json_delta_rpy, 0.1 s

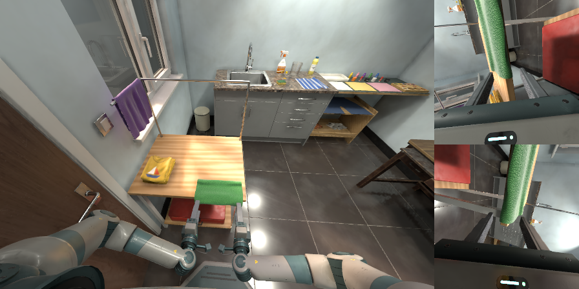R 443 -87 813, 94 0 -34, 34 0 94, 70. L 443 136 813, 94 0 -34, -34 1 -94, 69. Base. Head 4 45. Camera 134 6 1629, 70 5 -71, 7 -100 0

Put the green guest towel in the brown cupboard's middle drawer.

{"right": {"position": {"x": 0.4, "y": 0.0, "z": -0.2}}}
